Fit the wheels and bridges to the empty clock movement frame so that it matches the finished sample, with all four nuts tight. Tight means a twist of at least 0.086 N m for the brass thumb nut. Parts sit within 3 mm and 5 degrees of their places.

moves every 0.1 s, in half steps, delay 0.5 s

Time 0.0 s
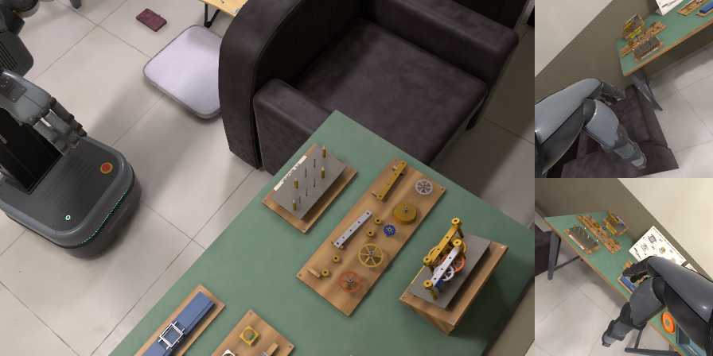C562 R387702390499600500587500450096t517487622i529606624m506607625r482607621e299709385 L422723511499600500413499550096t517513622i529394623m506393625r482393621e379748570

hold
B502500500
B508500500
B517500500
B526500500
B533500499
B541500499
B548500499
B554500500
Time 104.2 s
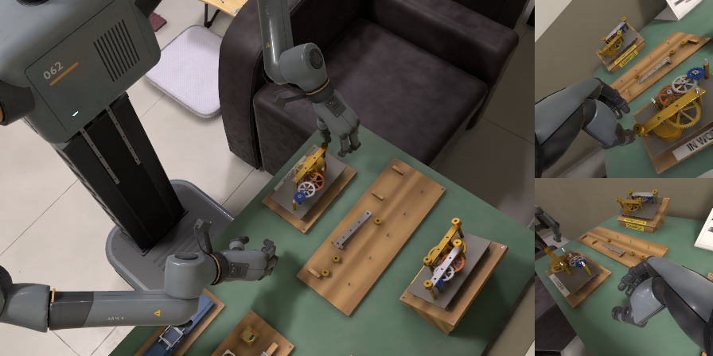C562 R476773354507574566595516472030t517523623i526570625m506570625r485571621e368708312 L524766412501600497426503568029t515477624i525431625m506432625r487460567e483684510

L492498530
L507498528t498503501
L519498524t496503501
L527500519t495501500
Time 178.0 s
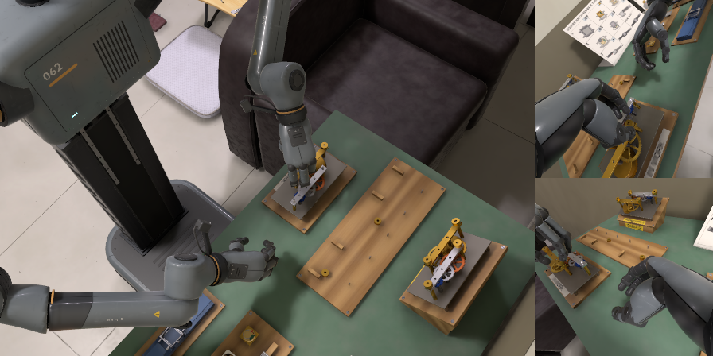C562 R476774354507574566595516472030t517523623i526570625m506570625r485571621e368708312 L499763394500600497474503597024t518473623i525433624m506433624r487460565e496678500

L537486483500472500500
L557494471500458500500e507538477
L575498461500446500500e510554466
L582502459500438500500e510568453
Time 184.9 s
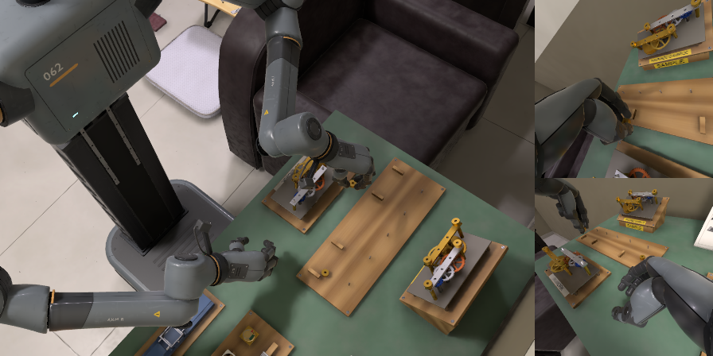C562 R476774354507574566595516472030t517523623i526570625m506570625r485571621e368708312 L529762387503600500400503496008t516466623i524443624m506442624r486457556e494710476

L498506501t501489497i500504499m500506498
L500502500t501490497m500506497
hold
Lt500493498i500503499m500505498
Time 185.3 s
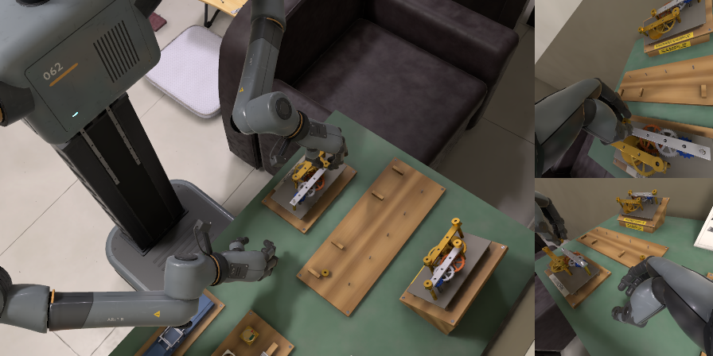C562 R476773354507574566595516472030t517523623i526570625m506570625r485571621e368708312 L516762398503600500400503496008t516467623i524443624m506442624r486457556e489708487

L500500500499500498500
L501502497
L502506499t500493498
L500506500
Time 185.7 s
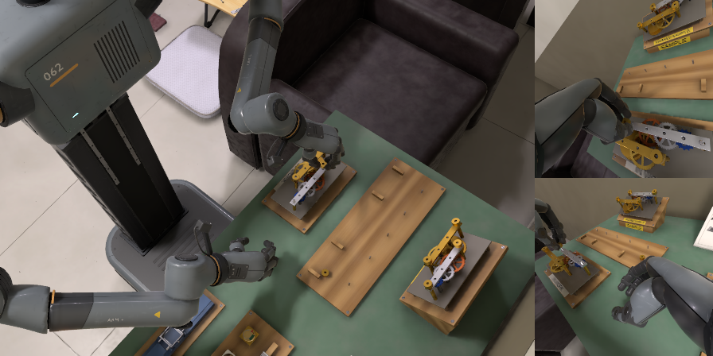C562 R476774354507574566595516472030t517523623i526570625m506570625r485571621e368708312 L515764399502600501400502496008t516466623i524442624m506442624r486457556e488709488

L498508501t500494498
L500508500
L500506500
Lt501492498
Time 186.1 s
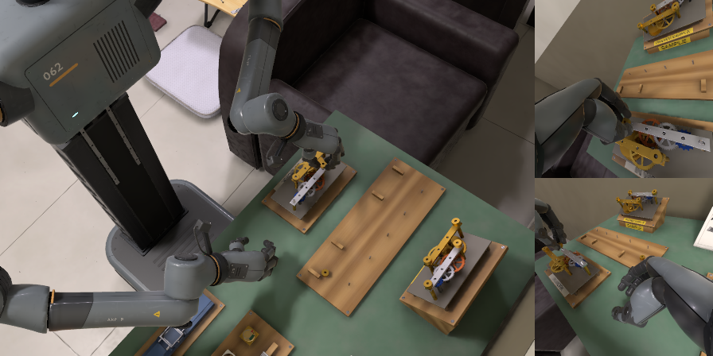C562 R476774354507574566595516472030t517523623i526570625m506570625r485571621e368708312 L515764399503600500400503496008t516467623i524442624m506441624r486457556e488709488

Lt501490497i500504498m500505497
Lm500506497
L500500500500506500500m500505498
L501500502500542500500e517450537
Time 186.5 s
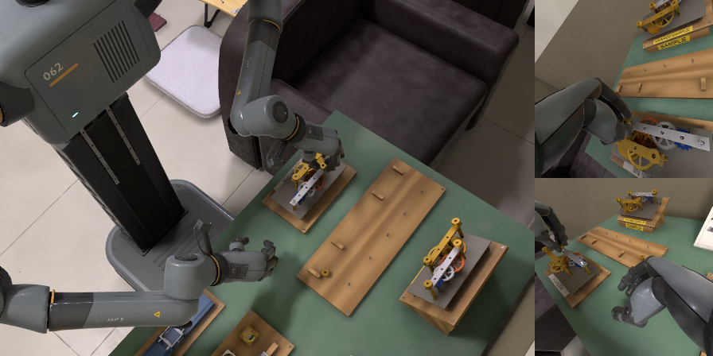C562 R476774354507574566595516472030t517523623i526570625m506570625r485571621e368708312 L515766399503600500400503496009t516467623i524442624m506442624r486457556e487709488

L499500503500582500500t501490497m500506498
L500500504500602500500
L502500503498600501500t500492498i500503499m500504498
L507500496498564501500t500497499i500501499m500501499
L514500487t499501500i500500499m500499500
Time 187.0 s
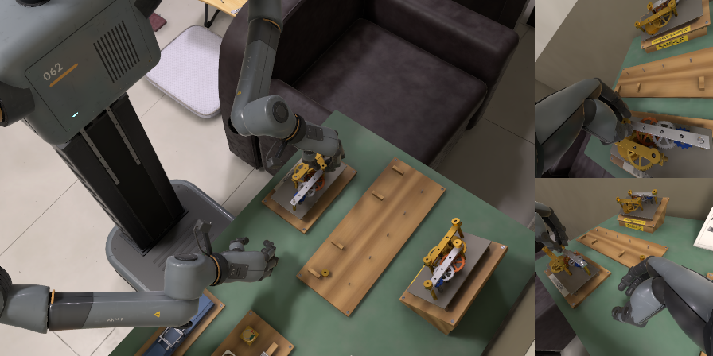C562 R476774354507574566595516472030t517523623i526570625m506570625r485571621e368708312 L515766399503600500400503502008t516467623i524443623m506442624r486457556e487709488

L515498489t499501499i500499500m500498500
L514498496500500500500
L523498503t500496499i500498501m500498500
L531498505t500498499i500495500m500495500
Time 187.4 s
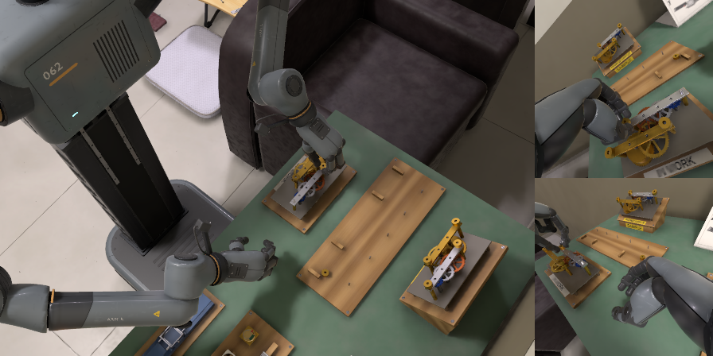C562 R476774354507574566595516472030t517523623i526570625m506570625r485571621e368708312 L515766399502600498424503565008t517467623i524442623m506443624r486457556e492688500

L537498497t500499500i501492501m500491501r500502504
L535498484t501498499i501492501r500501505e513502483
L520500467r500501505e515514475
L503502457i500497501m500498500r500501506
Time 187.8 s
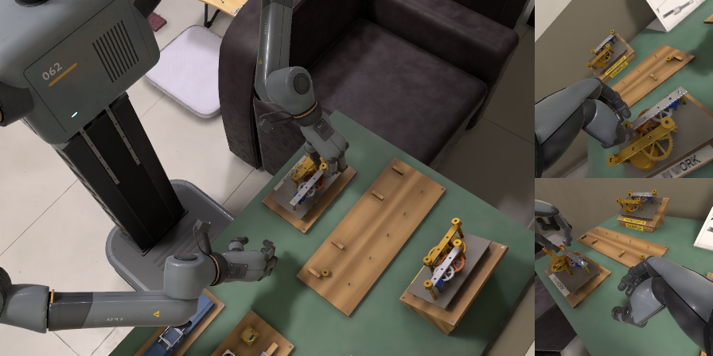C562 R476774354507574566595516472030t517523623i526570625m506570625r485571621e368708312 L517766398501600498427502568017t516475624i525442623m506441624r486457556e493686500

L480502470t501500500r500501505
L463500489r500501504
L464500514
L478498529r500500501
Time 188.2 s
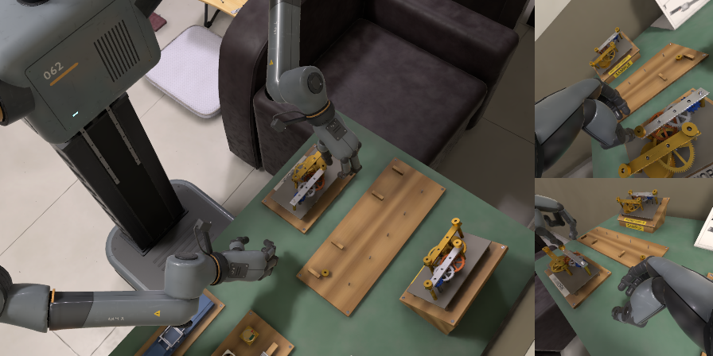C562 R476774354507574566595516472030t517523623i526570625m506570625r485571621e368708312 L524766397502600498427503568025t516475623i525434624m506433625r487459560e495685499

R501500502 L493498532
L507500528t497504501
L519500524t495504501
L529500518t494502501
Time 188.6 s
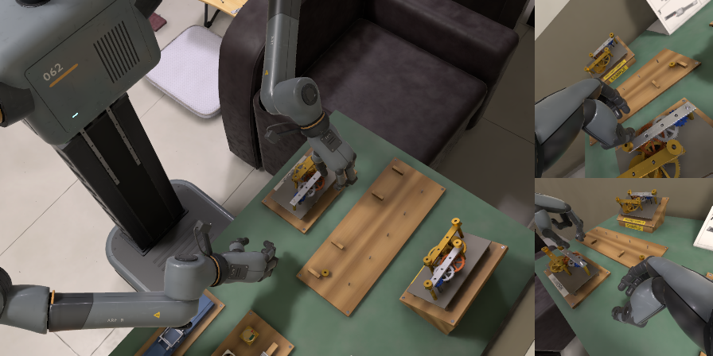C562 R476774354507574566595516472030t517523623i526570625m506570625r485571621e368708312 L519766392501600498427503568027t517475623i525432625m506431624r487460566e496690495

L536500507t494498500
L537500488t497495500
R500500496 L523502468t499496499
R498500497 L501502458t502498499
